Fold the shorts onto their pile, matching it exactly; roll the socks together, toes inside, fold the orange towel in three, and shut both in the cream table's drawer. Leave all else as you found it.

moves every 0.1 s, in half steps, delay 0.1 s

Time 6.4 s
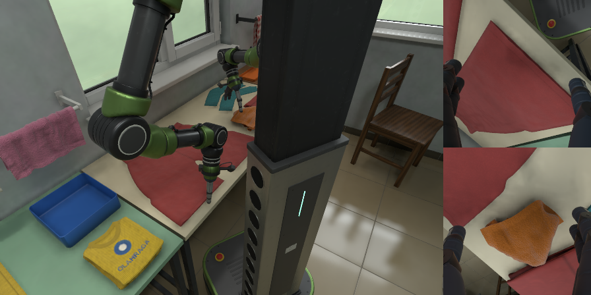C538 R507670556500600500454500589126t500425646i512574647m488574647e543583504 L482685430490593537498537407126t500575645i512426647m488426647e441583368

hold
hold
hold
hold
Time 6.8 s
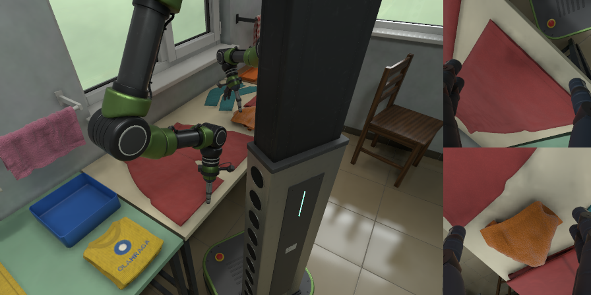C538 R506670556500600500454500589126t500425646i512574647m488574647e543583505 L481685429490593537498537407126t500575645i512426647m488426647e442583367

hold
hold
hold
R501500498501502503500 L488496509500496500500
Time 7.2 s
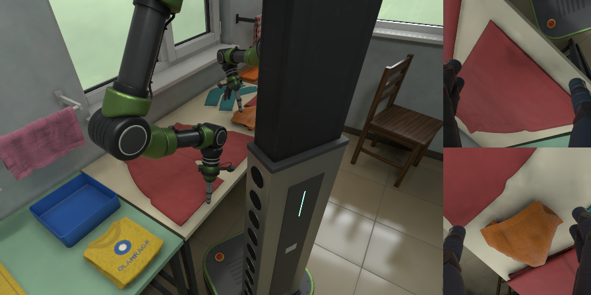C538 R506670556500600500454500589126t500425646i512574647m488574647e543583504 L481685429490593537498537407126t500575645i512426647m488426647e441583367

R500500496502506504500 L472492521499492502500
R501500494501510505500 L457486531499488502500
R502498492503512506500 L450482536498484503500
R502500489503514506500 L439480541498482503500
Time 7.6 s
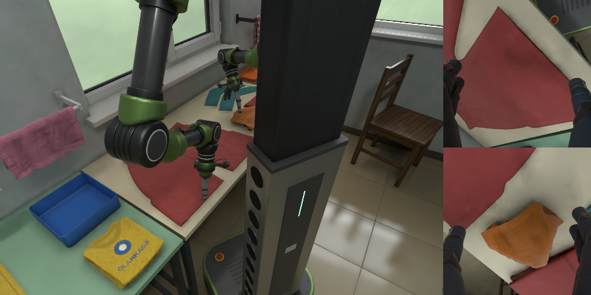C538 R505670555498600501458498591126t500425646i512574647m488574647e544584503 L475683433488593535503536407126t500575645i512426647m488426647e454583360

R499502486504516509500 L428478549497478505500
R497502485504518509500 L418478554497476505500
R497502477505520512500 L413476559497474505500
R496502475505522512500 L412478558496472507500
